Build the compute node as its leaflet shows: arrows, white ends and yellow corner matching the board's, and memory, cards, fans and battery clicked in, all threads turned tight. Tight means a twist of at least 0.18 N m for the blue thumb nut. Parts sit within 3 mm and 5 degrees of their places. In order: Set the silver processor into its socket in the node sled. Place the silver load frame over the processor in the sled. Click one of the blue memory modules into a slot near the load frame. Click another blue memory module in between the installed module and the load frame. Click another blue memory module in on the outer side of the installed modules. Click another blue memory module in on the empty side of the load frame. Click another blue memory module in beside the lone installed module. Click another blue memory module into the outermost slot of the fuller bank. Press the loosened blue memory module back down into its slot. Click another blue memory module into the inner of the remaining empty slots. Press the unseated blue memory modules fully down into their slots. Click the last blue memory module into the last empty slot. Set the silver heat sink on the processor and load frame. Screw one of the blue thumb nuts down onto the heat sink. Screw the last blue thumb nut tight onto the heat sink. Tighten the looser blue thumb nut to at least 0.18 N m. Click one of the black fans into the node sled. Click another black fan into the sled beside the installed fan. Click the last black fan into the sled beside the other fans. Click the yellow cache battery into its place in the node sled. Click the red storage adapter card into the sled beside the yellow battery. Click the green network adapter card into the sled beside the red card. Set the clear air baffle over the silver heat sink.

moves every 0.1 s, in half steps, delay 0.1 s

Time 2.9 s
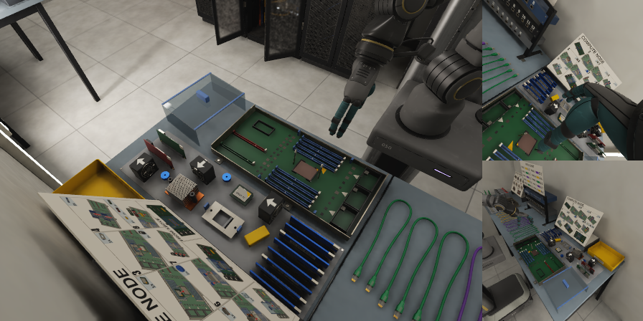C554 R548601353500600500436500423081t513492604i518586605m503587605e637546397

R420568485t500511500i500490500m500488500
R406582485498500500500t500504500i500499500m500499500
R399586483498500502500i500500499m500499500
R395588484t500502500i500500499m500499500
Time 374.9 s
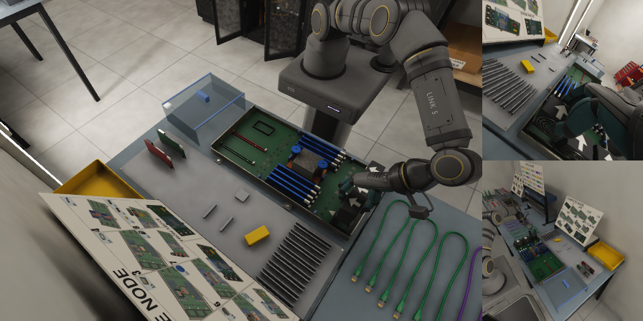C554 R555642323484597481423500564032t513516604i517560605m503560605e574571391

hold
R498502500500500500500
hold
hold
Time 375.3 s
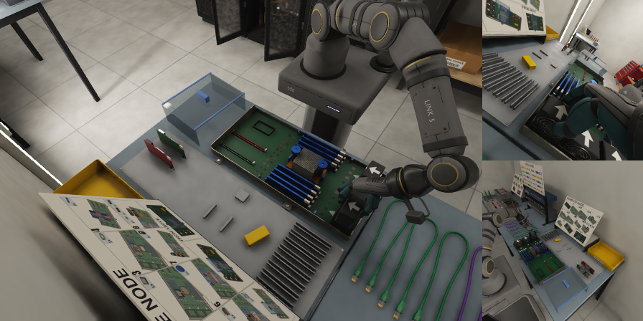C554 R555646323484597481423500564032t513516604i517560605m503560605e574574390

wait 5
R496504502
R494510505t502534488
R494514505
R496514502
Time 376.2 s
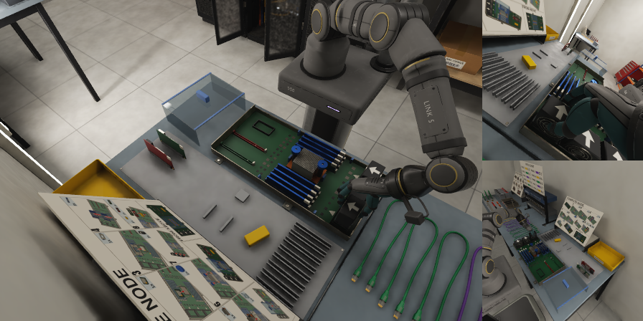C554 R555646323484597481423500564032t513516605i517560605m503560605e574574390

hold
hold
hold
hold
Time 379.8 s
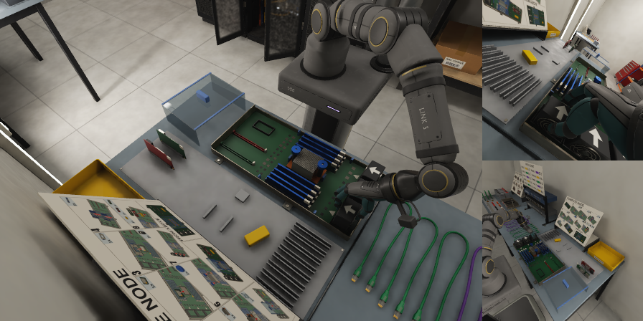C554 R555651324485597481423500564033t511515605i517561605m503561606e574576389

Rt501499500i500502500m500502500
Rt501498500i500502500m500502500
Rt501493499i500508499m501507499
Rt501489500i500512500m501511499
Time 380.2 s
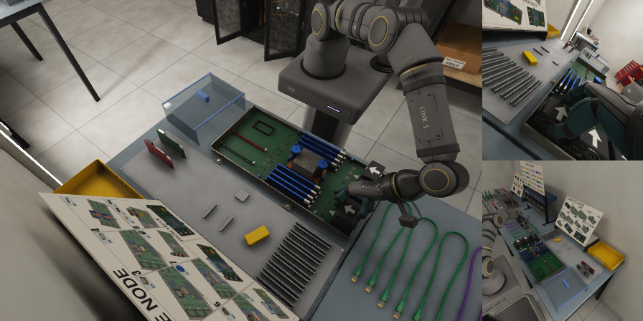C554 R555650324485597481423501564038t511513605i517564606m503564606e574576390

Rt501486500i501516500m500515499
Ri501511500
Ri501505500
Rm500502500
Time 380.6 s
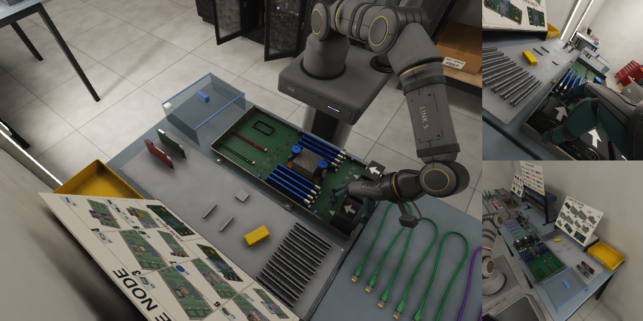C554 R555650324485597481423501564063t512501605i517578606m503577605e574576390

hold
hold
R498490502
R498472502
R484456500502492500500
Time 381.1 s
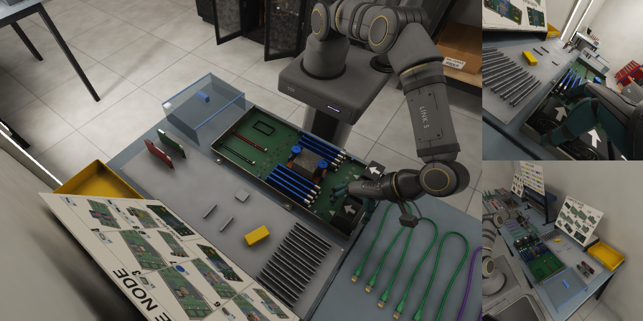C554 R555650324485597481423501564070t513498605i518581606m503581605e574575390

R455450493506474497500
R418462485509454495500
R383482479513432492500
R360498476515420494500
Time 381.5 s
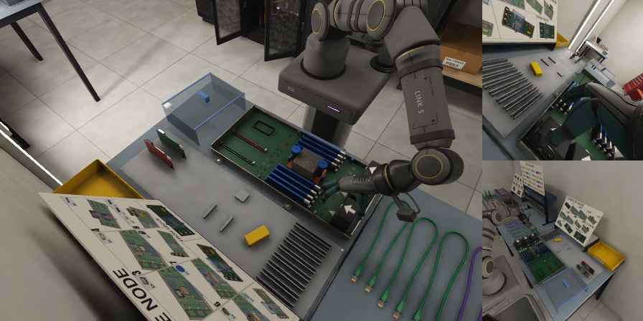C554 R546642322490598483413500549070t513498605i518581606m503581605e571569392

R350506473516412496500
R350506471516412498500
R350508471516410500500
R358516474516416502500
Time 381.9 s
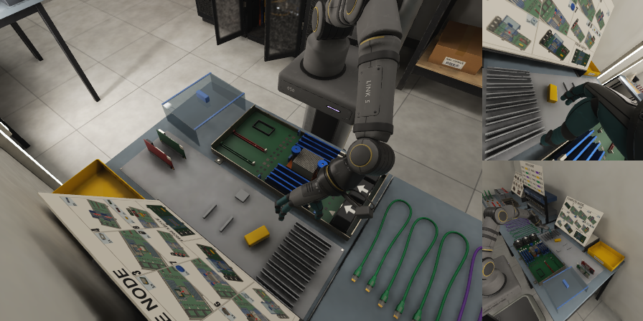C554 R521643317500600491400500498070t513498605i518581606m503581605e560562394

R372534476513424505500
R403550481509442505500
R444560488504466502500
R477552497
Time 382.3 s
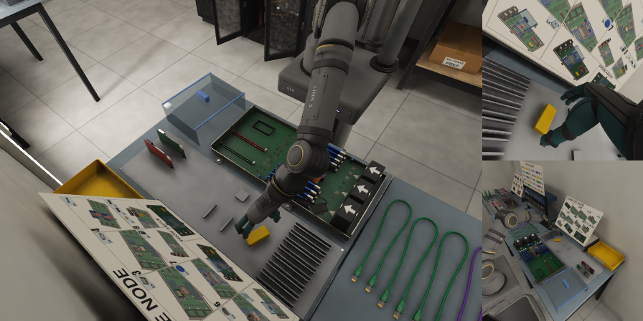C554 R500650314500600500410500456070t513498605i518581606m503581605e546565394

R496532500
hold
hold
hold
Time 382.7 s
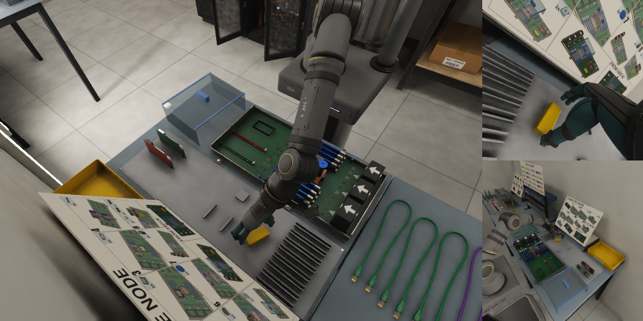C554 R499655314500600500411500454070t513498605i518581606m503581605e543569393

R500510500500498502500
R502520502500496502500
R502528502
R500524502
R498516500
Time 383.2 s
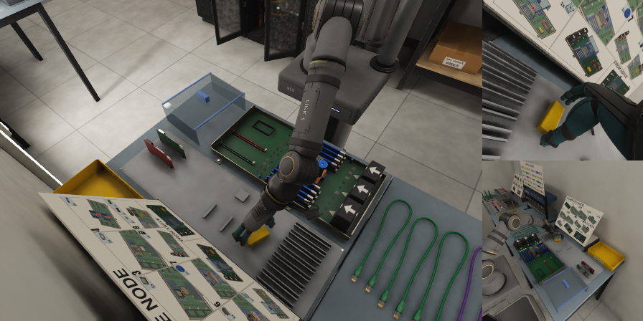C554 R499658314499600500412500452070t513498605i518581606m503581605e544571392

hold
hold
hold
Rt500502500i500498500m500497500
Rt500504500i500496500m500495500
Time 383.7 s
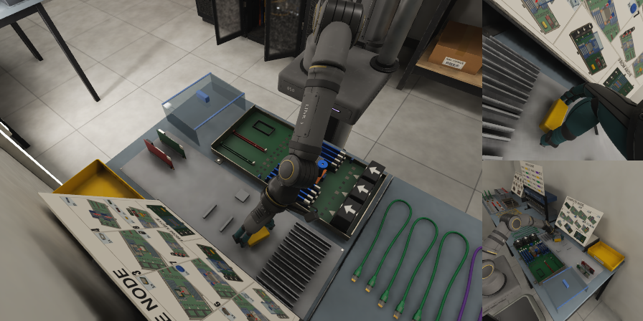C554 R499660314499600500412499452070t513498605i518581606m503580605e544572391

Rt500504500
Rt500504500i500496500m500495500
Rt500504500i500496500m500495500
Rt500504500m500495500
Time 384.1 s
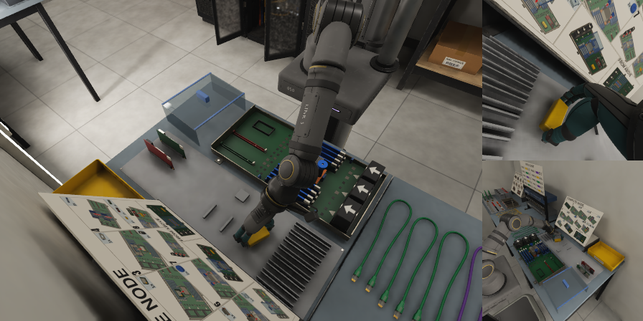C554 R499660314499600500412499452060t513502605i518576606m503575605e544572391

Rt500499500i500496500m501500500
Ri500496500m500501500
Rt500501500i500501500m500499500
Rt500514500i500495500m500495499
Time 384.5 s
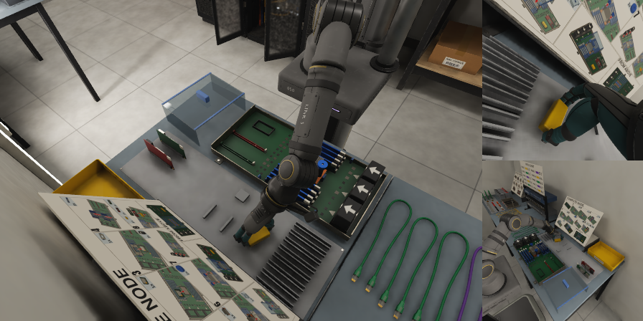C554 R499660314499600500412499452059t513502605i518572606m504574605e544572391

Rt501526498i499488499m500491499
Rt502532495i499481498m500489498
Ri499481498
Rt502531494i500480497m500487498
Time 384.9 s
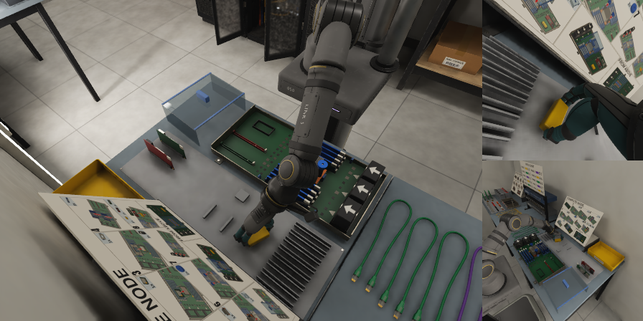C554 R499660314499600500412500452054t513506605i517572605m503573605e544572391

hold
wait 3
R498496502e493496505
R498480502
R498458502
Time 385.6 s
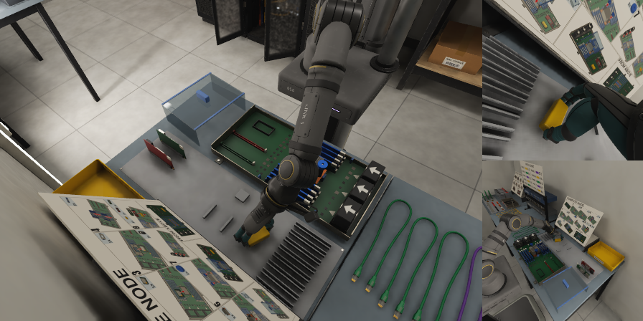C554 R499660314499600500412500452054t513505605i518572605m503572605e544572391

R501426508500502500500
R502408522500508500500
R505420560500522500500
R509450598500538500500
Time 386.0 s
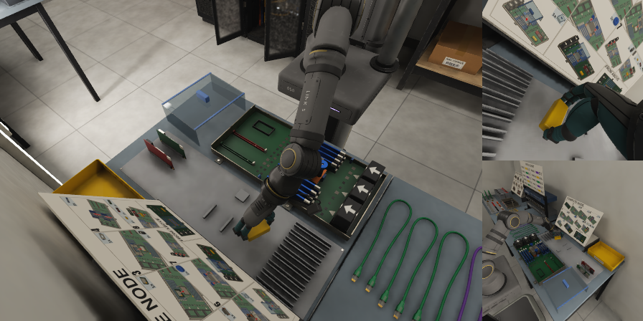C554 R499650315499600500412499453054t513505605i518572605m503572605e543565395

R511480630500548500500
R510498642500554500500
R511506648502556500500
R511510648502556500500
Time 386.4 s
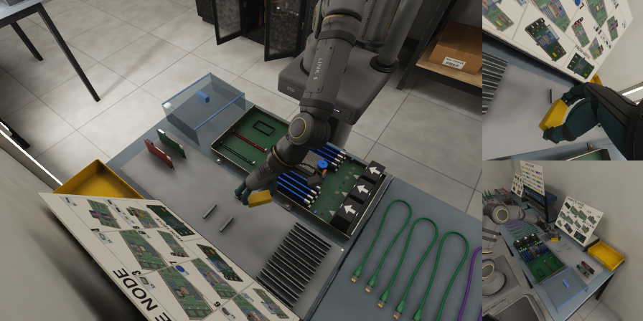C554 R501644335499600499403499477054t513505605i518572605m503572605e550552403

R511510648502556500500
R511510648502558500500
R511510648502558500500
R513510647502558500500
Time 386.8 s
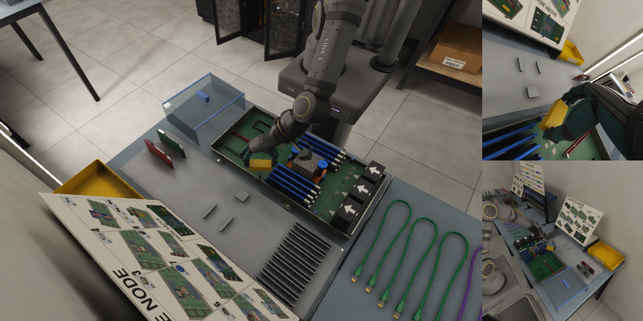C554 R503646360499600499401499511054t513505605i518572605m503572605e555545412

R513510647502556500500
R513510647502556500500
R510514642502554500500
R510522626502548500500
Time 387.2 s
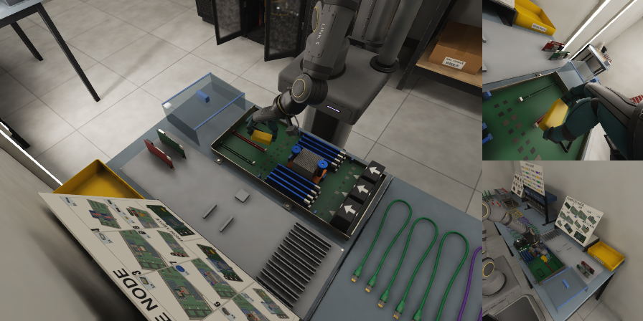C554 R506647386499600500410500544054t513505605i518572605m503572605e556540420

R506534586500534500500
R503540546
R500532516
R498516504502502500500
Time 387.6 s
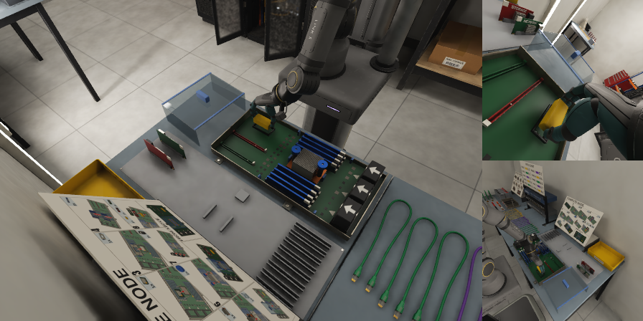C554 R508653403499600500423500563054t513505605i518572605m503572605e556539422

hold
hold
hold
hold
hold
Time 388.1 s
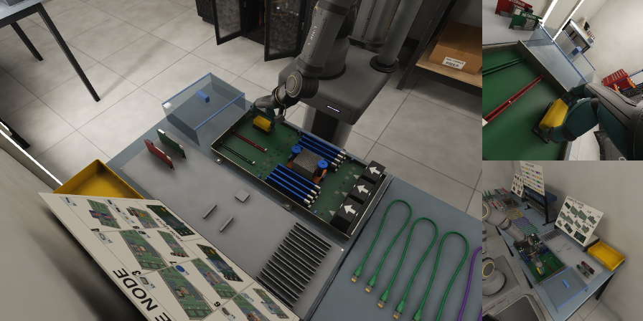C554 R508655404499600501423499564054t513505605i518572605m503572605e555540419

R498500500t501531495m501488498
hold
hold
hold
hold
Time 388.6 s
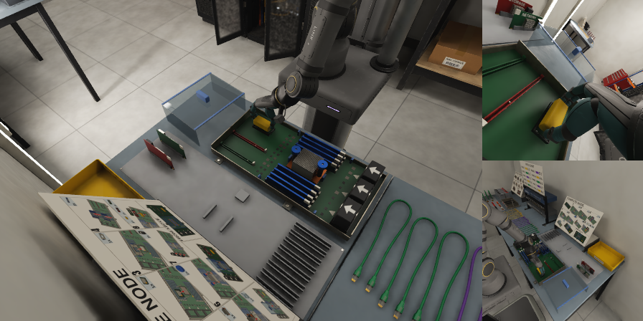C554 R508655404499600501423499564054t513505605i518572605m504572605e555540419

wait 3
R500506502502498498500
R500514504502498496500
R500520504
R498522502e490510483
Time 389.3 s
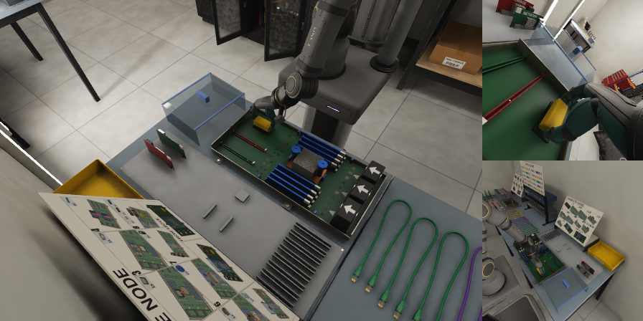C554 R508656404500600501423500563054t513505605i518572605m504572605e555541418

R498522500500500498500e492512481
R498524500e494514479
R498520500
hold
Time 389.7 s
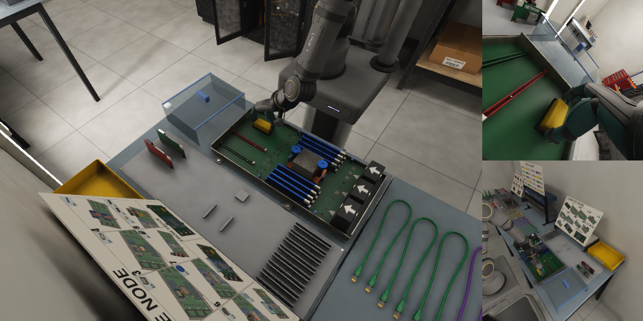C554 R508659405501600501423500563054t512505605i518571605m504572605e554542416

R498508498
R498500498
hold
R498500500
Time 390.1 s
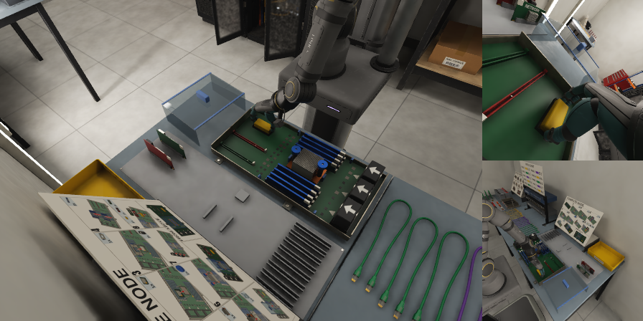C554 R508659405501600502423500563054t512505605i518571605m504572604e554543415

hold
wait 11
R500494498
R500486498498500500500
R502480498
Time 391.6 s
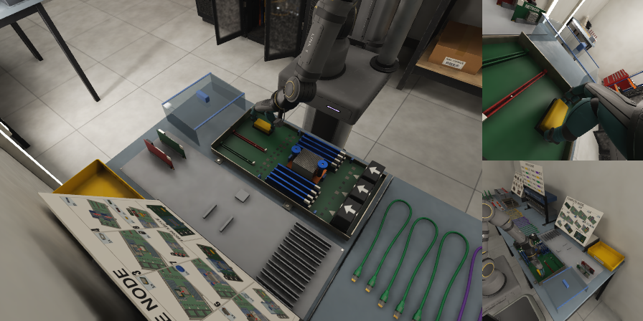C554 R508659405501600502423500563054t512505605i518571605m504572605e554542416

R502474498496500502500
R502480500
R500490500
hold
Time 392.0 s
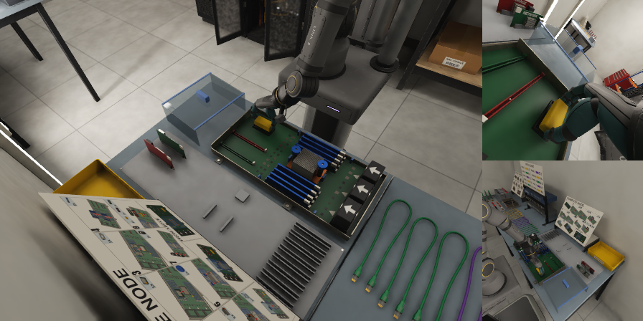C554 R508655404500600500423500563054t512505605i518571605m504572605e555540420

hold
hold
Rt504540490i499476496m500485497
Rt504541489i499474495
Rt504542489
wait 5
R498502500
R498508500
R498516500
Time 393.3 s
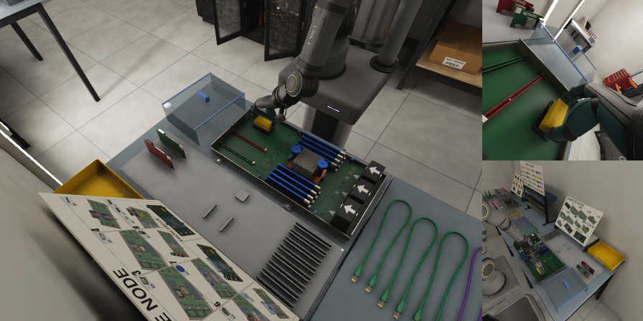C554 R508655404500600500423500563054t512505605i518571605m504572605e555540420

R500520500
R500518500
R500512498
hold
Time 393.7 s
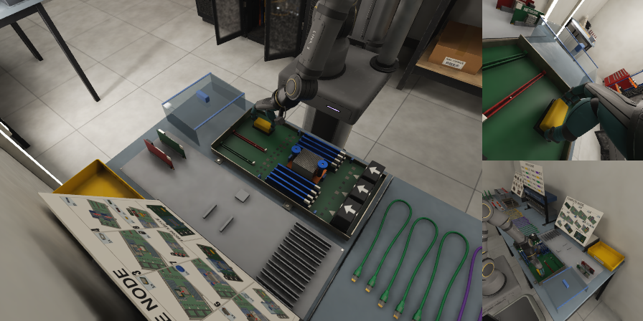C554 R508658405500600500423500564053t512506605i518572605m504572605e555542417

hold
R500486498
R504468504
R523458528i499473495m500483496
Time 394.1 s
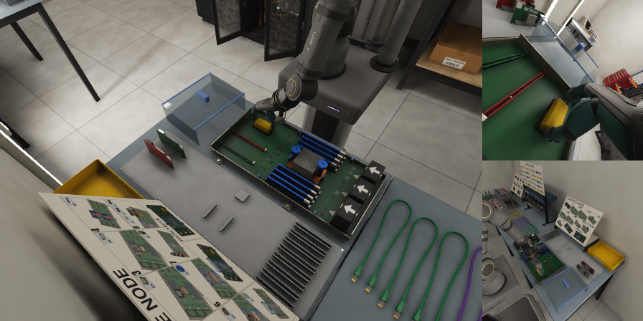C554 R508658405500600500423500564053t512506605i518572605m504572605e555542417

R535464542
R528480535
hold
R500498502
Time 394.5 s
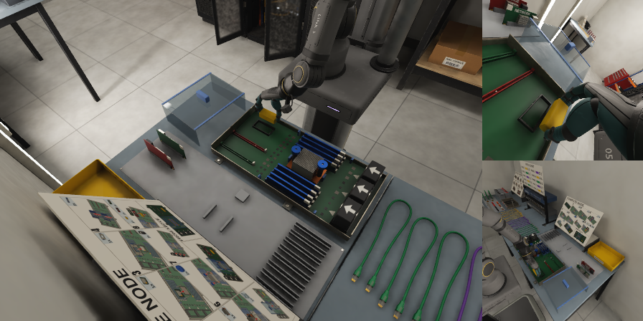C554 R513652410500600499423500563053t512506605i518571605m504572605e556537428

hold
hold
R489506489502500500500
R479514478
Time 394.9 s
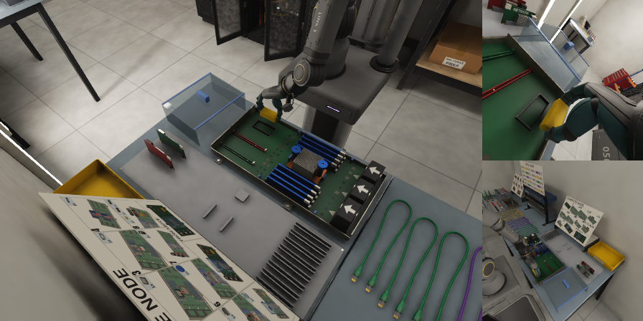C554 R513651410500600500423500563053t512506605i518571605m504572605e556537429

R473520471504502500500
R473520471
R482512482
R491506491
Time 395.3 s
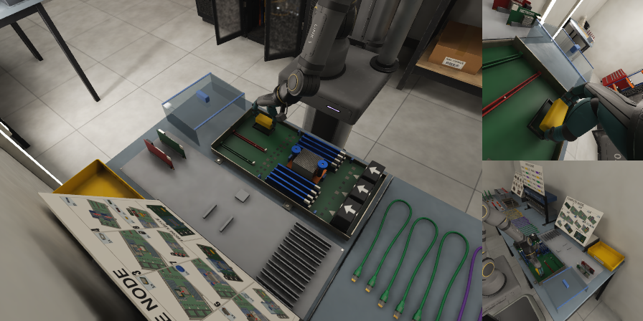C554 R509655405500600502423499564053t512506605i518571605m504572605e555540421

R496500498500500500500
R498500500
hold
hold
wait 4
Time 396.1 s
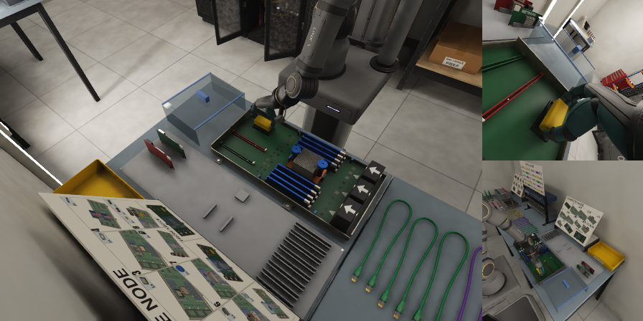C554 R508655405500600502423499564053t512506605i518571605m504572605e555541419

R498506500
R498512500
R498520498
R498520498
R498522500
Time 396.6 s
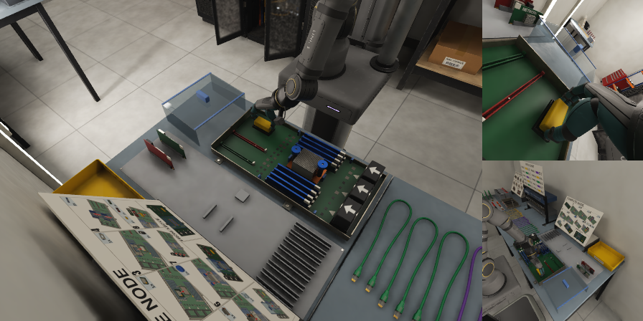C554 R508657405500600502423499564053t512506605i518571605m504572605e555542417

R498522500
R498520500
Ri499474495m500485498
R498508500
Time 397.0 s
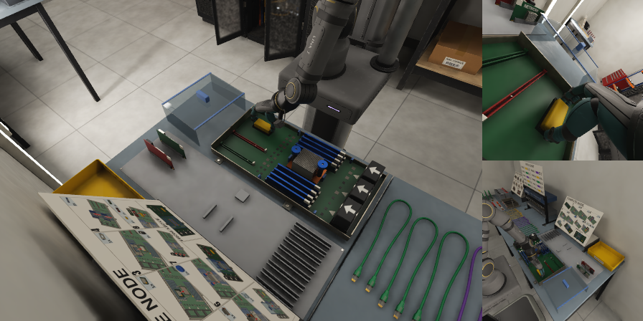C554 R508659405500600502423499564054t512505605i518571605m504572604e555543415

R498502500
R498500500
hold
hold
hold
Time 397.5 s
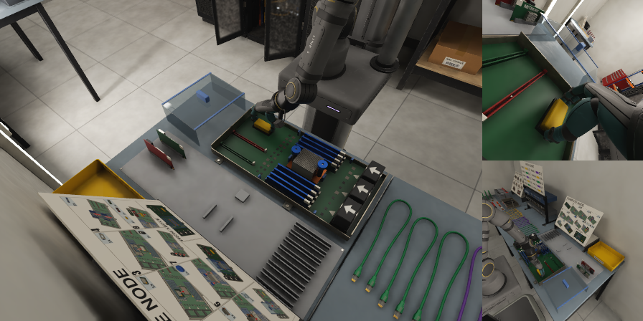C554 R508659405500600502423499564054t512505605i518571605m504572605e555543415

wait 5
Rt502525497i499486499m500492499
Rt500502500i500499500m500499500
Rt500499500i500501500m500501500
Rt500499500i500501500m500501500
Rt500499500i500502500m500502500
Rt500499500i500502500m500503500
Rt501493499i500508500m500508500
hold
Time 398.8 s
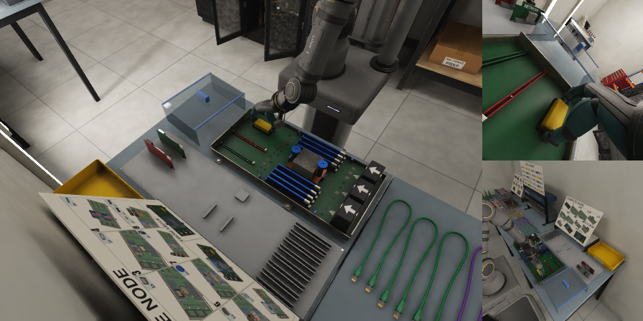C554 R508659405500600502423499564060t512502604i518574605m503575605e555543415

Rt501497500i500504500m500503500
Rt500501500
hold
hold
Rt500501500
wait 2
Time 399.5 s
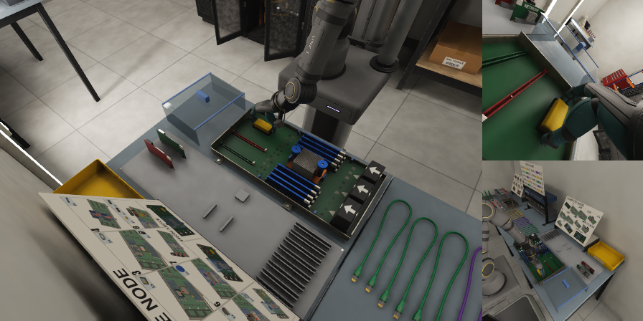C554 R508659405500600502423499564069t512499604i518580605m503580605e555543415

hold
R500496500
R500488500
R500482500498500500500
R500480500496500500500
R500482500
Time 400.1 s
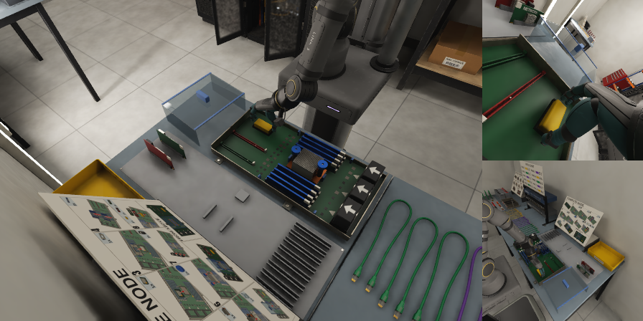C554 R508657404500600501423499564069t512499604i518580605m503580605e555542417

hold
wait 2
Rt500504500i499498500m500497500
Rt500510500i499492500m500492500
Rt500514500i500488500m500488500
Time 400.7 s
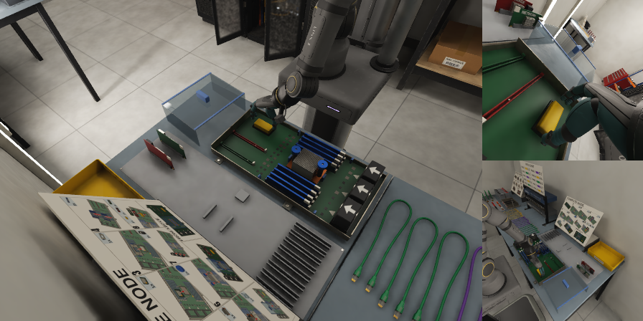C554 R508655404500600500423500564067t512500604i518580605m503579605e555540419

Rt500514500i500489500m500488500
Rt500512500i500489500m500488500
Rt500510500i500488500m500488500
Rt500509500i500488500m500488500
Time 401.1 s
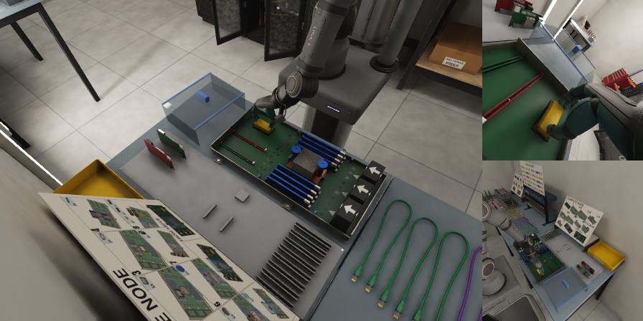C554 R508655404500600500423500564038t512515604i518566605m503565605e555540419

Rt500509500i500487500m500488500
Rt500509500i500494500m500495500
Rt500505500i500494500m500495500
Rm500497500
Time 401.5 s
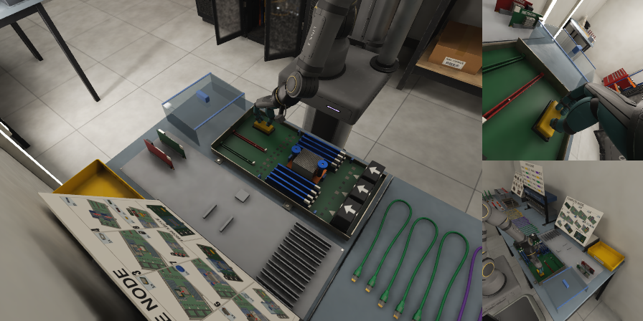C554 R508655404500600500423500564014t512525604i518552606m503552605e555540419

Ri500497499m500499500
Rt501513496i500490496m500496498
Rt500502500i500499500m500499500
Rt501510497i499493498m500496499
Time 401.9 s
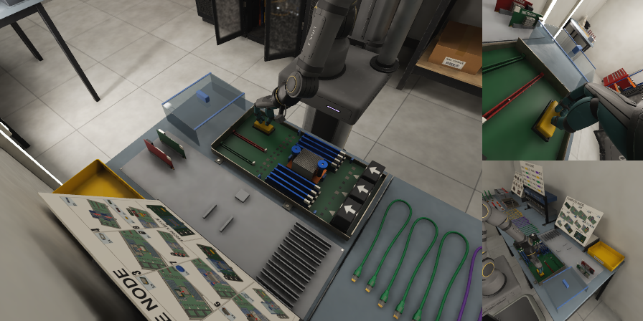C554 R508655404500600500423500564005t513530604i518547604m504549605e555540419

Rt502518492i499488495m500493497
Rt500496502i500503501m500501501
hold
Rm500504502
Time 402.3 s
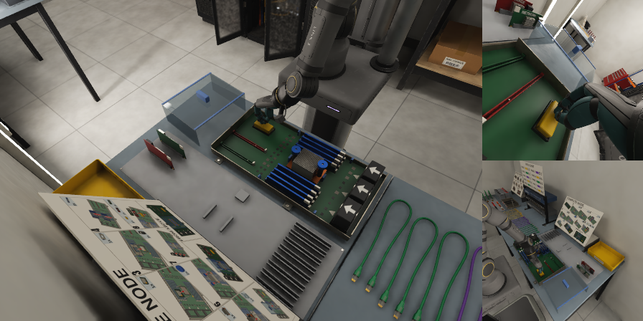C554 R508655404500600500423500564000t512537602i518544604m503544603e555540419

hold
Rt500499500i500501500
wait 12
R500504500
R500512500
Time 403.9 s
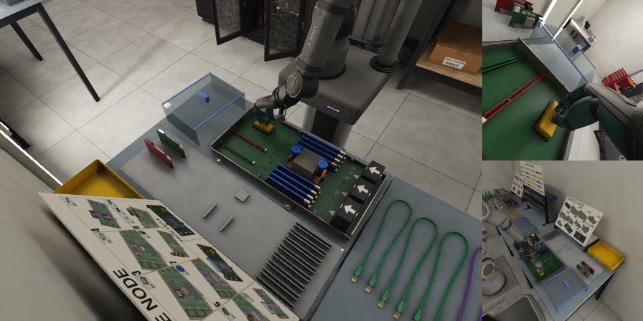C554 R508655404500600500423500564006t513530605i518548605m503548605e555540419

R500518500
R498522500
R498522500
hold
